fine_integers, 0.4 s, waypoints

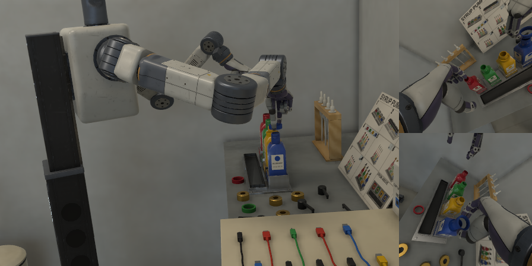R 540 -178 214, 0 0 -100, 61 79 0, 35, tips 16 20 124, 24 70 126, 7 70 126, -10 42 56, -22 42 51. L 559 81 268, -1 0 -100, -92 40 1, 67, tips 15 -6 124, 20 -88 126, 4 -88 125, -13 -88 122, -28 -90 109. Base. Camera -164 -1436 587, 32 91 -26, 93 -35 -9
53971,-17750,21429,10152,29713,-33,3473,1572,2017,12388,2374,6983,12550,654,6995,12552,-978,4208,5631,-2177,4152,5096,55912,8090,26795,17195,-26237,-92,6747,1497,-550,12402,2043,-8809,12559,363,-8786,12521,-1294,-8839,12159,-2789,-8979,10902,0,0,0

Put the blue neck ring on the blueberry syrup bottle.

54026,-17595,19146,10172,29766,394,1977,1640,3357,12140,2278,6382,12390,641,6289,12296,-994,4143,5670,-2144,4154,5090,55928,8095,26784,17193,-26235,-90,6753,1505,-480,12384,2042,-8853,12549,364,-8847,12510,-1287,-8933,12160,-2697,-8989,10865,5,-1,2
